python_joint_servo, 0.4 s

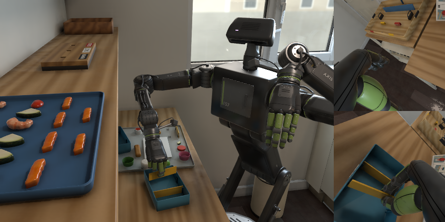R joints 82 39 -94 100 87 -45 -9, 477 -49 74, 1 1 -100, 36 93 1, 0, tips 15 38 124, 24 50 126, 7 53 125, -10 43 56, -22 42 51. L joints 110 70 -63 122 83 -116 68, 376 335 374, -1 1 -100, -90 -43 0, 96, tips 15 12 123, 21 -106 124, 4 -106 125, -13 -107 122, -28 -104 102. Torso joints 454. Base. Camera 1046 678 740, -59 -71 -40, -77 64 0
right.servo_j([1.427, 0.673, -1.645, 1.749, 1.513, -0.778, -0.151])
right.gripper.move(0.000)
right.move_thumb(0.015, 0.038, 0.124)
right.move_index(0.024, 0.050, 0.126)
right.move_middle(0.007, 0.053, 0.125)
right.move_ring(-0.010, 0.043, 0.056)
right.move_little(-0.022, 0.042, 0.051)
left.servo_j([1.913, 1.219, -1.094, 2.132, 1.443, -2.022, 1.193])
left.gripper.move(0.096)
left.move_thumb(0.015, 0.012, 0.123)
left.move_index(0.021, -0.106, 0.124)
left.move_middle(0.004, -0.106, 0.125)
left.move_ring(-0.013, -0.107, 0.122)
left.move_little(-0.028, -0.104, 0.102)
torso.move(0.454)
base.move(0.000, 0.000, 0.000)

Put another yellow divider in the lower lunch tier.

right.servo_j([1.427, 0.679, -1.686, 1.788, 1.362, -0.744, 0.073])
right.move_thumb(0.018, 0.049, 0.121)
right.move_index(0.023, 0.048, 0.124)
right.move_middle(0.006, 0.049, 0.122)
left.servo_j([1.910, 1.223, -1.095, 2.137, 1.442, -2.018, 1.195])
torso.move(0.456)
base.move(0.000, 0.000, -0.001)
